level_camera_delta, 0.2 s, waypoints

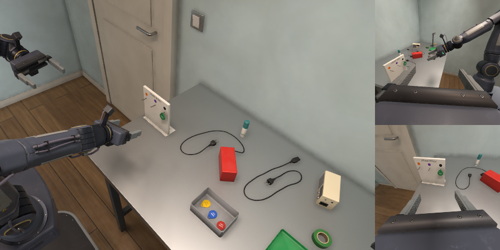R -171 712 672, 42 53 74, 87 -1 -49, 87. L -465 596 796, 82 20 -54, -55 -1 -84, 110. Base. Camera 1774, 5 71 70, 100 -7 0

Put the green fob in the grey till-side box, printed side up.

R523525544507509489477 L501501501 B500500500
